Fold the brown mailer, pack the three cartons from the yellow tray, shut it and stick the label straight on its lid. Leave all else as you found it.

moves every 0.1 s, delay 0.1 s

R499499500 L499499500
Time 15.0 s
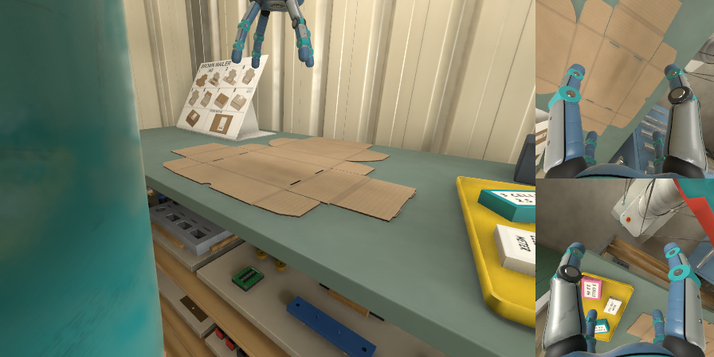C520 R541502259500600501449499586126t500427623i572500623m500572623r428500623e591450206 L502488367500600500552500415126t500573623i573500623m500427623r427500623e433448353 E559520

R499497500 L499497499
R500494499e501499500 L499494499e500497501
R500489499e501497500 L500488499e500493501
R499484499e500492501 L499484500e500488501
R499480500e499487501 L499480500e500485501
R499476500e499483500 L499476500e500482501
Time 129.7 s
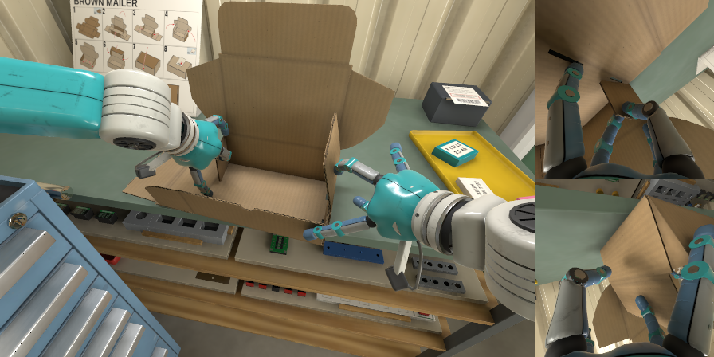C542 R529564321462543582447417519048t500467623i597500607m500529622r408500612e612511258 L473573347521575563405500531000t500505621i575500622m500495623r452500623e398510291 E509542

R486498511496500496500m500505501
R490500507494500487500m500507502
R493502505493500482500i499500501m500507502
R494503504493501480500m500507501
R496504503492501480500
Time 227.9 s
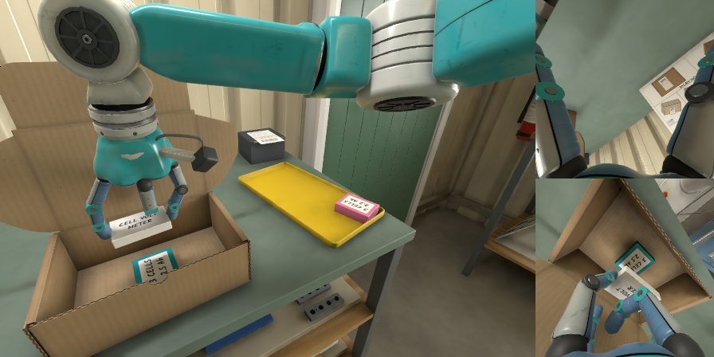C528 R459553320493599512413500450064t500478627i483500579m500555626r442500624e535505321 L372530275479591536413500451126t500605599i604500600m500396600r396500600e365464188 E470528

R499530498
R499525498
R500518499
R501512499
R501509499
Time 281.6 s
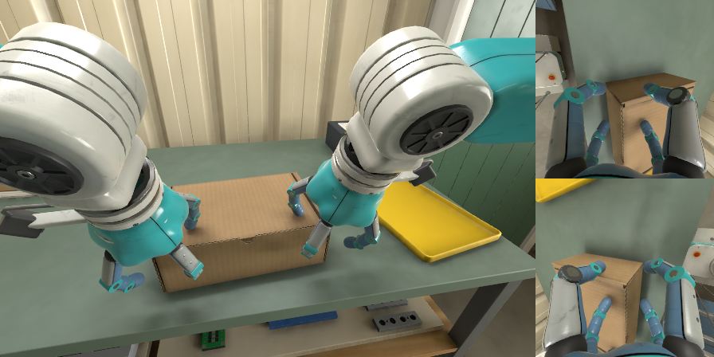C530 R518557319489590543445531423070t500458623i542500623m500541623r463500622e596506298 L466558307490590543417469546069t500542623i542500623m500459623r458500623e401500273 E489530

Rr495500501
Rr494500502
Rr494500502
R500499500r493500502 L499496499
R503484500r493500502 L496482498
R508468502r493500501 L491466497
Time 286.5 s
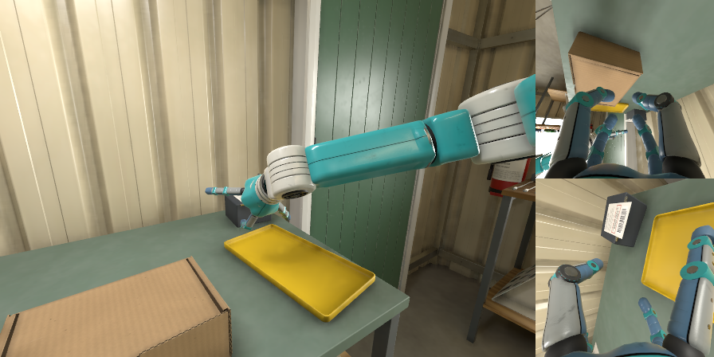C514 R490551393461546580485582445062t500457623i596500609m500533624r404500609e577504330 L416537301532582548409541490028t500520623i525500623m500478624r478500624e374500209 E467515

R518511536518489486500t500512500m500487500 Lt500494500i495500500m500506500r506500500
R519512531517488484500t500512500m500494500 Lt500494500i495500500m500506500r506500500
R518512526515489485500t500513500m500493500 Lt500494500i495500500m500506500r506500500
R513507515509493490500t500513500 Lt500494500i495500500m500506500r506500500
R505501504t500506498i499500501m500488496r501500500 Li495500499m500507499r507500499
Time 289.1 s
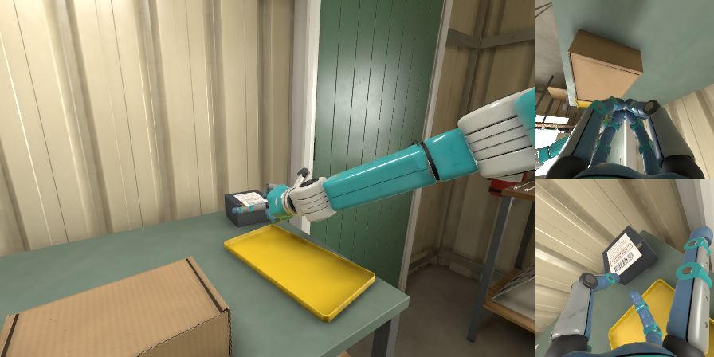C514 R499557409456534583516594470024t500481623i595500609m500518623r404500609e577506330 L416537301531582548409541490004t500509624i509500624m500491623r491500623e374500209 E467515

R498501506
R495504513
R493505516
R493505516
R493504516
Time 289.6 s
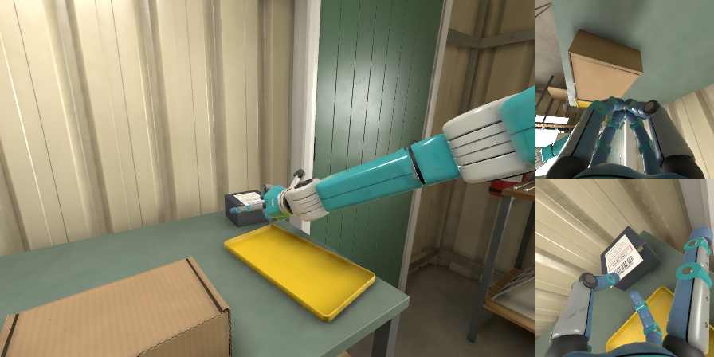C514 R496560416456535583516594470024t500481623i595500609m500518623r404500609e570509330 L416537301531582548409541490004t500509624i509500624m500491623r491500623e374500209 E467515

R493503516
R492501517
R491500516
R495499509
R499499502
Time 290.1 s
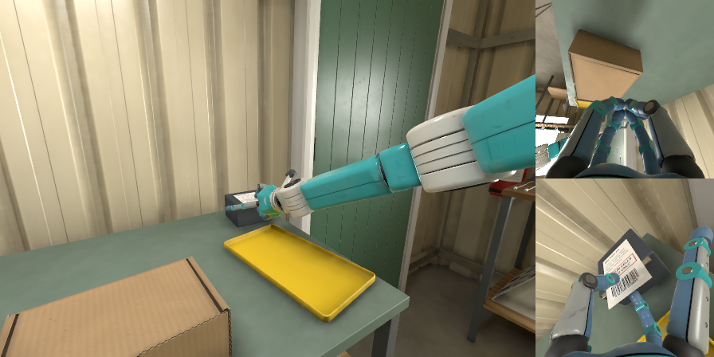C514 R492562423456535583516594469024t500481623i595500609m500518623r404500609e558512329 L416537301531582548409541490004t500509624i509500624m500491623r491500623e375500209 E467515

hold
hold
R500498499t500504500i501500499m500497500
Rt500505500m500496500
Rt500505500m500496500
Rt500505500m500496500
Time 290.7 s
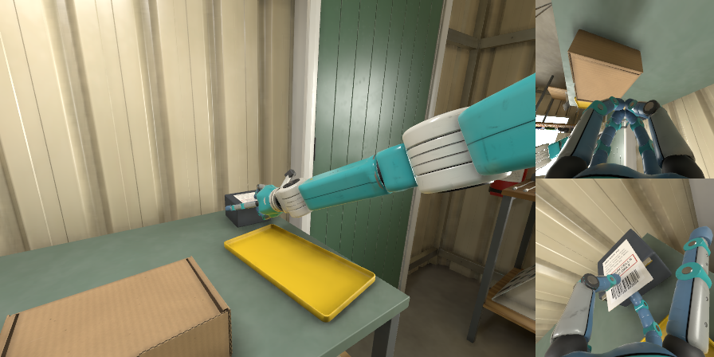C514 R492562423456535583516594469018t500485623i595500610m500516623r404500609e558512329 L416537301531582548409541490004t500509624i509500624m500491623r491500623e374500209 E467515

Rt500505500m500496500
Rt500505500m500495500
Rt500505500m500495500
Rt500505500m500495500
Rt500505500m500495500
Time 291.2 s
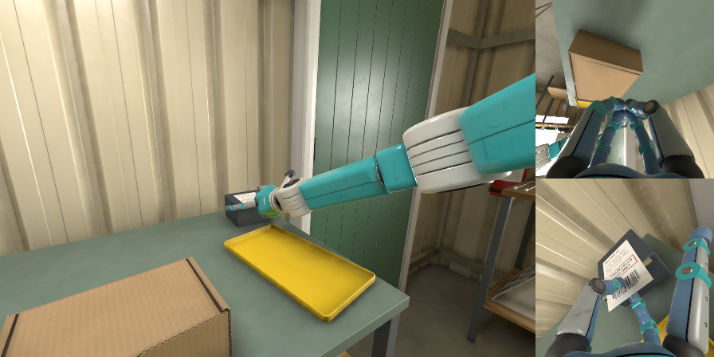C514 R492562423456535583516594469003t500493623i595500610m500509623r404500609e558512329 L416537301531582548409541490004t500509624i509500624m500491623r491500623e374500209 E467515

Rt500504500m500495500
Rt500502500
Rt500509493i500500499m500485490r502500502
Rt500518486i498500502m500473478r505500504
Rt500524479i495500504m500467467r505500504
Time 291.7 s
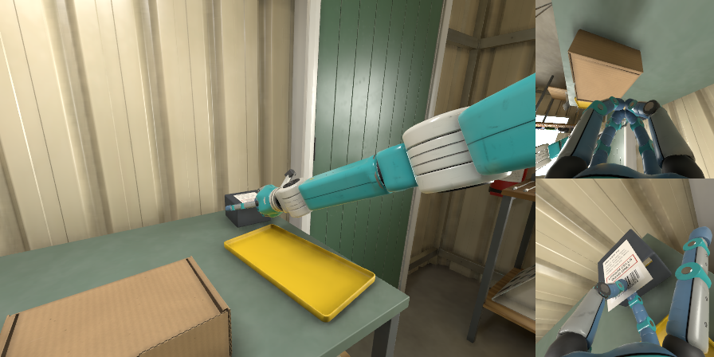C514 R492561424456534583516594469000t500496623i594500611m500505623r405500609e558512329 L416537301531582548409541490004t500509624i509500624m500491623r491500623e374500209 E467515

Rt500523481i495500504m500469470r505500504
Ri494500504r505500504
Ri495500504r505500504
Rt500522482i495500503m500469470r506500504
Ri495500503r505500503
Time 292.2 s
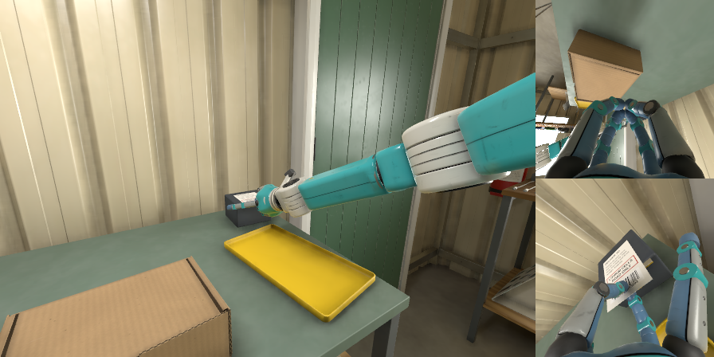C514 R492561424456534583516594470000t500497622i586500616m500505622r412500616e558512329 L416537301531582548409541490004t500509624i509500624m500491623r491500623e374500209 E467515

hold
Ri496500502r504500503
R501499497i496500502r505500503
R503498494i496500502r503500502
R506497489i496500502m500468470r499500500
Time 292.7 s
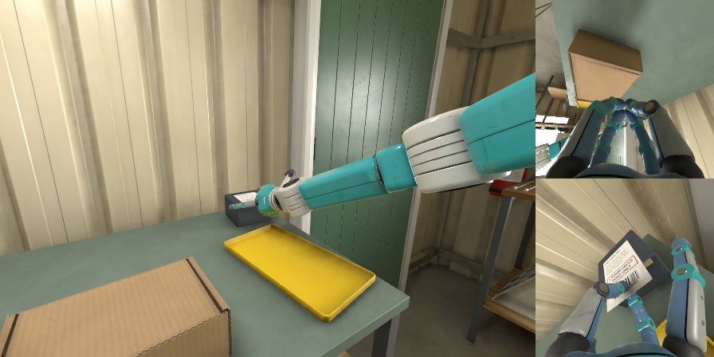C514 R493561423456534583516594469000t500497622i579500620m500505622r420500620e559512328 L416537301531582548409541490004t500509624i509500624m500491623r491500623e375500209 E467515

R510496482r499500499
R512494480m500469471r498500499
R513492478i498500501r497500498
R513488476
R514479474
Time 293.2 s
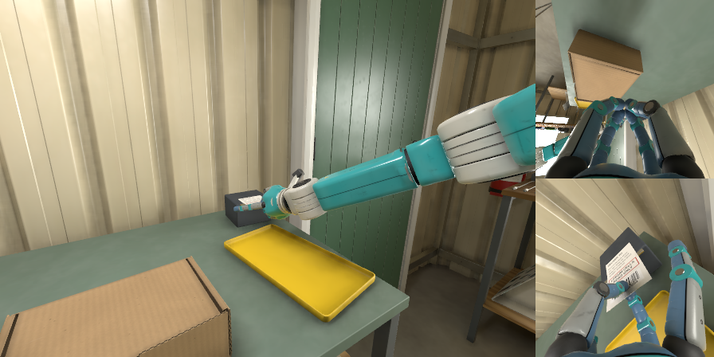C514 R498558413456534583516594470000t500497621i576500622m500505622r418500619e574507330 L416537301531582548409541490004t500509624i509500624m500491623r491500623e375500209 E467515

R515472473
R510466483502499501500
R503468493503499502500
R500479499502500502500
hold
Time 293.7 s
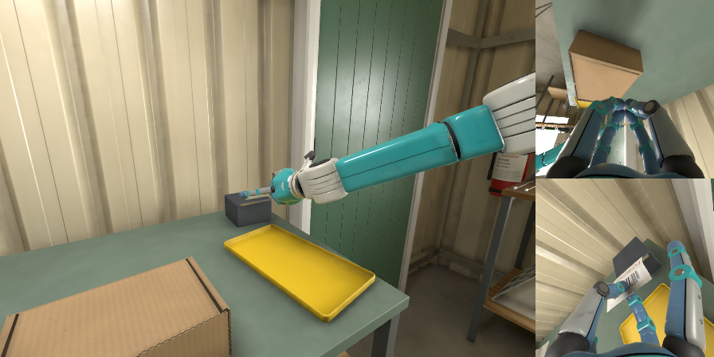C514 R502544406455531584515595472000t500498621i576500622m500505622r417500619e585498330 L416537301531582548409541490004t500509624i509500624m500491623r491500623e374500209 E467515

R500497499
hold
R498497496
R490494481501499500500
R481490464
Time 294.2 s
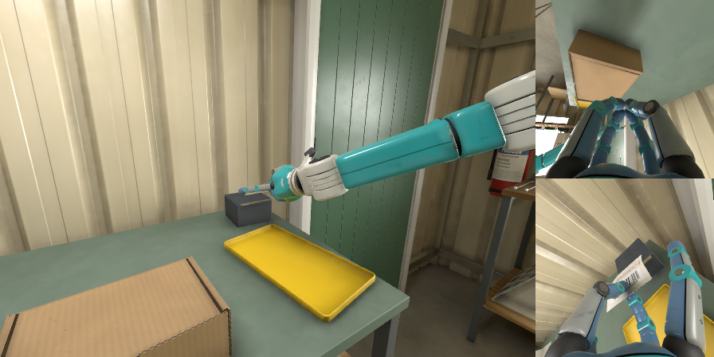C514 R500543402455531584515595473000t500498621i576500622m500505622r417500619e585498330 L416537301531582548409541490004t500509624i509500624m500491623r491500623e374500209 E467515

R476488455501498501500
R474488454501498501500e493500502
R475490454501498501500e488502503
R474491454
R474493454501498500500
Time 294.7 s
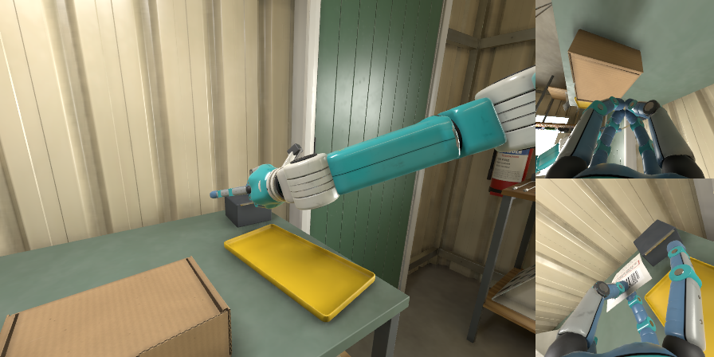C514 R486538378452529583514596475000t500498621i576500622m500505622r417500619e581499331 L416537301531582548409541490004t500509624i509500624m500491623r491500623e374500209 E467515

R475494454501498501500
R475496454501498501500
R475497454
R474497454501498501500
R474497454501498501500
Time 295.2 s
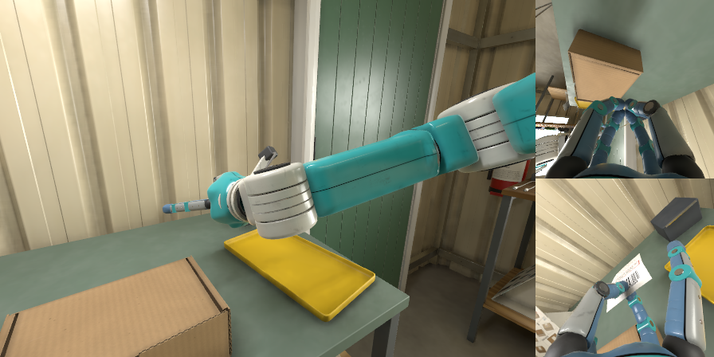C514 R472537354449527581514596476000t500498621i576500622m500505622r417500619e568507331 L416537301531582548409541490004t500509624i509500624m500491623r491500623e374500209 E467515

R475497454501498501500
R475497454
R475498453502498500500
R475498453502498501500
R475497454501498501500e459512483
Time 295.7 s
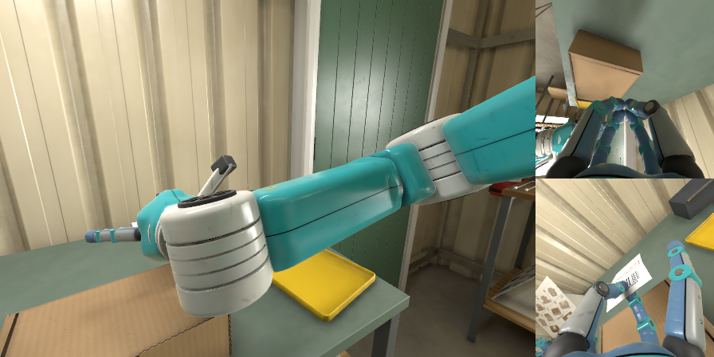C514 R458536329446525580514597479000t500498621i576500622m500505622r417500619e548516325 L416537301531582548409541490004t500509624i509500624m500491623r491500623e374500209 E467515

R476497457e461509483
R485498473501499500500
R495499489
hold
hold
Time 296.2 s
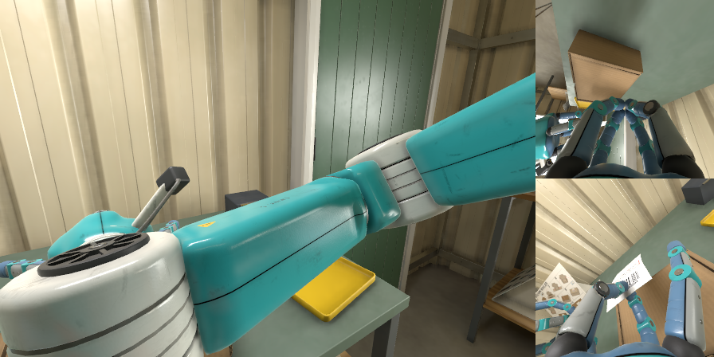C514 R451536317445524580514597480000t500498621i576500622m500505622r417500619e537519320 L416537301531582548409541490004t500509624i509500624m500491623r491500623e374500209 E467515

hold
hold
E508505
Rt500523481r499500499 E531520
E564541
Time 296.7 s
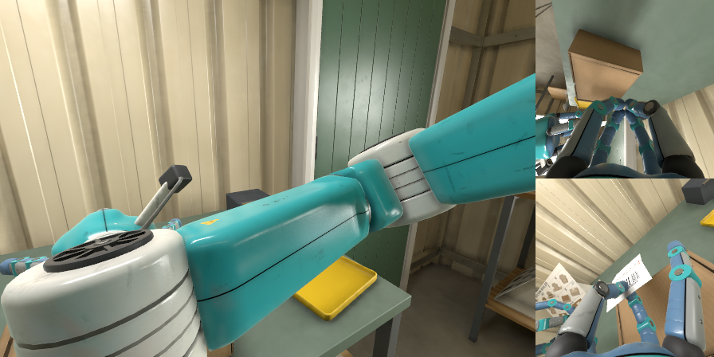C517 R457535320450524583513597479000t500498621i576500622m500505622r418500619e543518318 L421536307534582546409541496004t500509624i509500624m500491623r491500623e373499217 E471517

E594560
E610570
E606567
Rt500522481m500469471 E582552
Rt500521481m500470471
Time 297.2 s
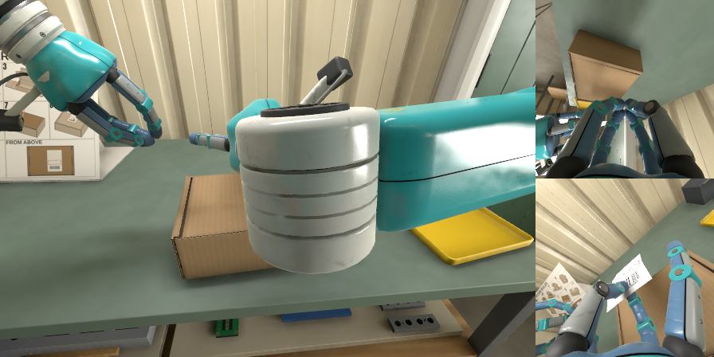C534 R505528330494524597502597476000t500498621i576500622m500505622r420500620e580511288 L466529335552582525417541539004t500509624i509500624m500491623r491500623e383493278 E498534

hold
Rt500520482m500471472
Rt500519482m500472472
hold
Rt500517483m500473474
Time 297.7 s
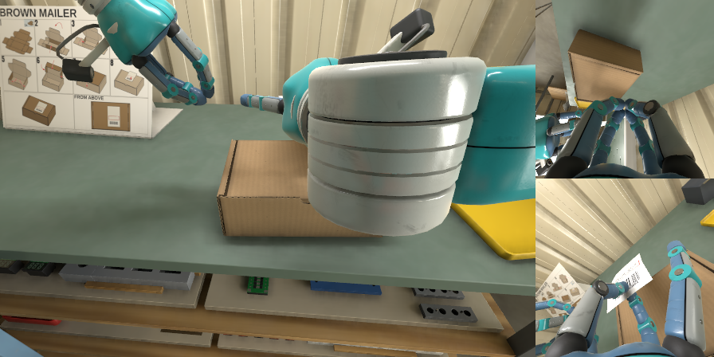C537 R513527329501524597500597476000t500498620i576500622m500505621r420500620e584510282 L475528337554582521420541545004t500509624i509500624m500491623r491500623e387492287 E503537

Rm500474475
R500502499
R500512499t500518485m500473476
R500519498499499500500t500519486m500473477
R500516493498499500500m500472477
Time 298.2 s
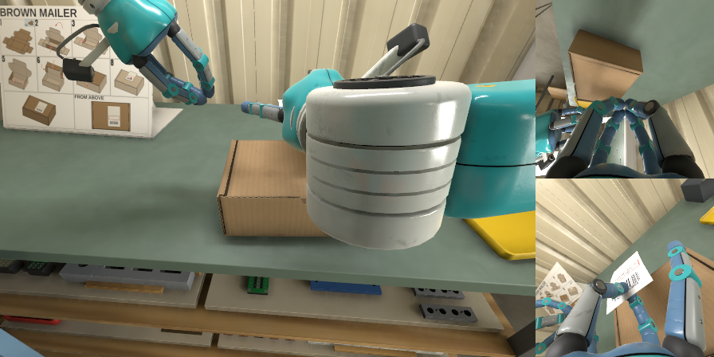C537 R513532329501525597500597475000t500498619i576500622m500505620r420500620e584512280 L475528337554582521420541545004t500509624i509500624m500491623r491500623e387492287 E503537

R500511489496500500500t500520486
R500509487494500501500t500520485m500470475
R500509489493500500500t500519485m500471475
R500509491493500500500t500520484m500469473
R500509492493500500500t500519484m500470473
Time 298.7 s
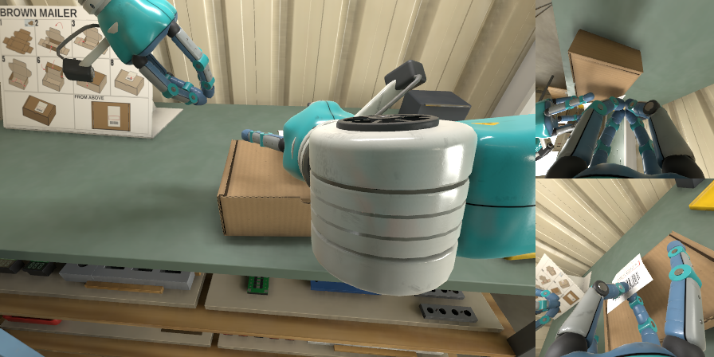C537 R513539324501535594500594465000t500498620i576500622m500506621r420500620e584515278 L475528337554582521420541545004t500509624i509500624m500491623r491500623e387492287 E503537

R500509492493500500500t500521484m500469473
R500508493493500500500
R500507495494500500500
R500505496496500500500
hold
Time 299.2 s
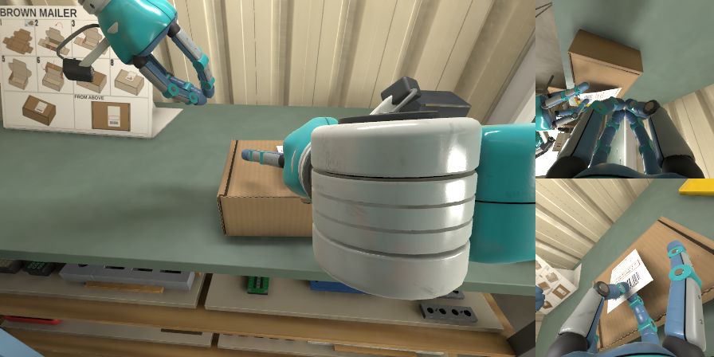C537 R513544321501545589499589455000t500499620i576500622m500506622r420500620e585517277 L475528337554582521420541545004t500509624i509500624m500491623r491500623e387492287 E503537

R500500499m500467472
hold
hold
L517502500
L534506501
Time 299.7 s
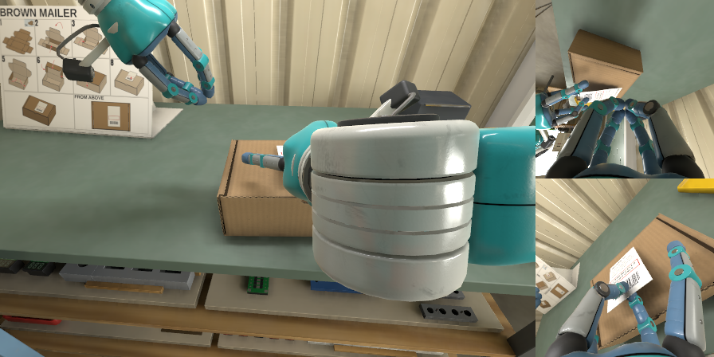C537 R513544321501545589500589455000t500498621i576500622m500506622r420500620e585517277 L477529337554582521420541545004t500509624i509500624m500491623r491500623e389492288 E503537

L542508502
L540507502
R499498499 L540507501
L540507501501501500500
L539510501
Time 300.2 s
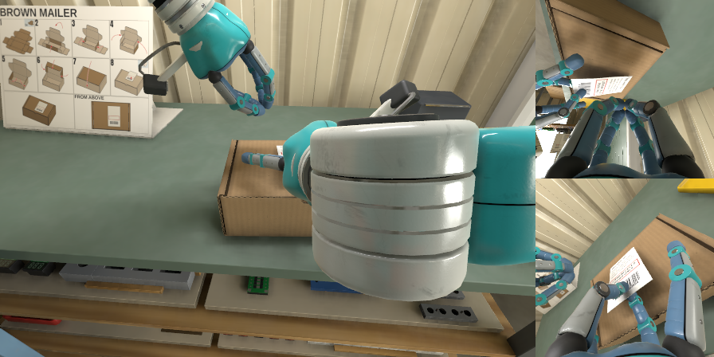C537 R513544321501545589499589455000t500498621i576500622m500506622r420500620e585517277 L499534339554582520421541545004t500509624i509500624m500491623r491500623e407496295 E503537

L536515501
L528524500
L518530500
L508527500
L502519499
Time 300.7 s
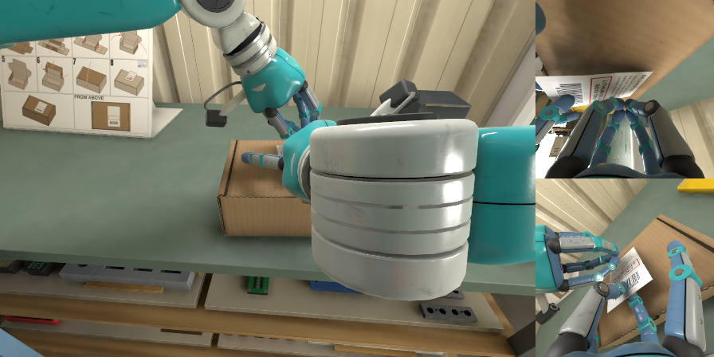C537 R513544321501545589499589455000t500498621i576500622m500506622r420500620e584517277 L512547339554582520421541546004t500509624i509500624m500491623r491500623e420502295 E503537

L500512499
L500510499
L500507499
R500499499 L499505499
L499504499
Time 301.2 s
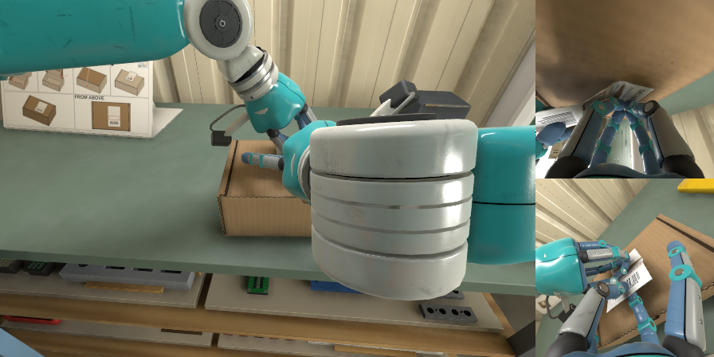C537 R513544321501545589499589455000t500498621i576500622m500506622r420500620e585517277 L512551340554581521421541546002t500507623i508500623m500491623r491500623e421504294 E503537

hold
hold
Rt500512492m500481488r498500499 Lt500502501
Rt500501500m500499500r499500500
Rt500499500m500501500 Lt500503501
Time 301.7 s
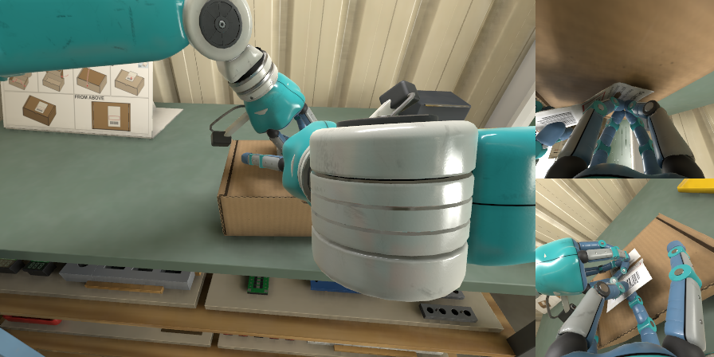C537 R513544321500545589499589455000t500497622i576500622m500506623r419500620e585517277 L512551340554581521421541546002t500507623i508500623m500491623r491500623e421504294 E503537

Rt500498500m500503500
Rt500497499m500504499r501500500
Rt500492500i506500497m500507500r496500497 Lt500503502
Rt500491501i512500493m500508500r490500493 L499504499
Ri514500491m500508501r489500493 Lt500504502
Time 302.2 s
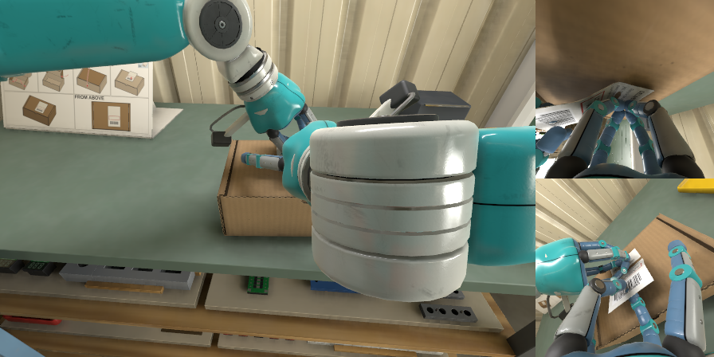C537 R513544321501545589499589455010t500490622i581500620m500513622r416500618e585517277 L512551340554581521421541546002t500507622i508500623m500491623r491500623e421504294 E503537

Rt500496501i513500491m500506501r489500492
Ri510500493m500504501r493500494 Lt500504502
Ri507500495r496500496
Rr497500497 Lt500505503
R500499500496501500500m500500501r498500498
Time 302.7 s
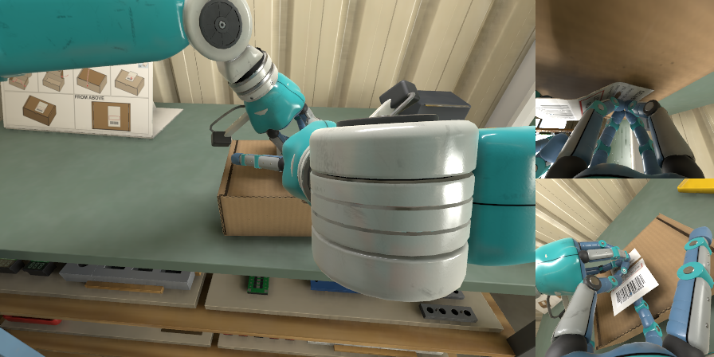C537 R513544321501545589499589455019t500486623i596500609m500518623r408500612e585517277 L512551340554581521421541546002t500507622i508500623m500491623r491500623e421504294 E503537

R500499501490501500500m500499500r498500498 Li501500501
R500499501485501500500m500498500
R500499501484500500500i501500499r498500498 Lt500506503
R500499501484500500500m500498499
R501499501484500500500
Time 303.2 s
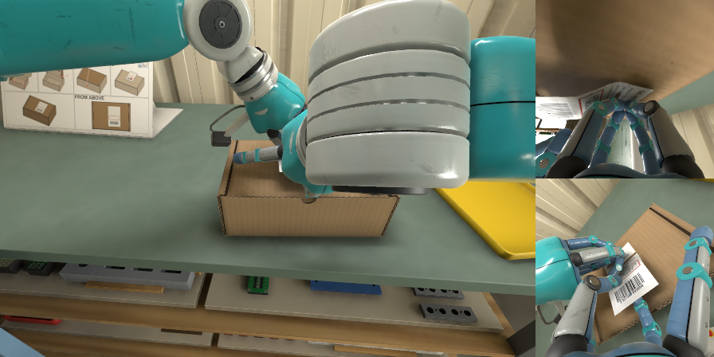C537 R513545321501568573499573432017t500486623i595500609m500516623r410500614e584515279 L512551340554581521421541546002t500507623i508500623m500491623r491500623e421504294 E503537

R500499498486500500500m500498500
R500499495492500500500 Lt500507503
R500499493
R500498490499500500500m500499499
R500498488
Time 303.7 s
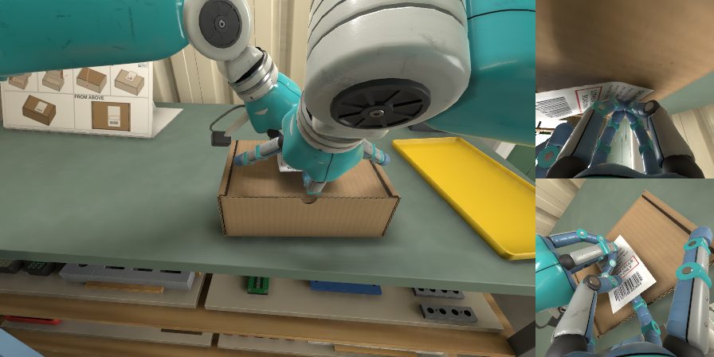C537 R513545319502575566498566425016t500486623i595500610m500515624r410500614e584514279 L512551339554581521421541546002t500507622i508500623m500491623r491500623e421504294 E503537

R499497487
R499496487 Lt500508504
R498495486
R498496487 Li502500501
Rm500500499
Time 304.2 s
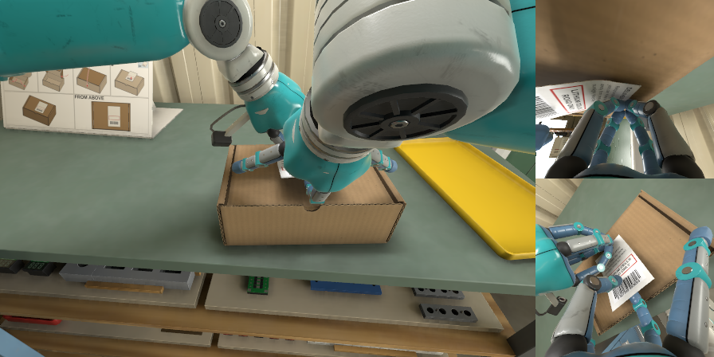C537 R513544314501576565499565424015t500486623i595500610m500514623r410500614e583515279 L512551339554581521421541546003t500508623i508500623m500491623r491500623e421504294 E503537

R500499498
Lt500508504
hold
hold
Rm500500501
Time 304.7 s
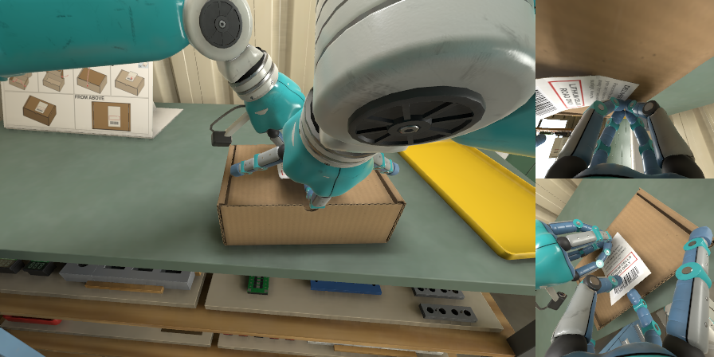C537 R513544313501576566499566424015t500486623i595500610m500514623r410500614e583516279 L512551340554581521421541546003t500508623i508500623m500491623r491500623e421504294 E503537

R500500501 Lt500509503
hold
hold
R500499500 Lt500509504
hold
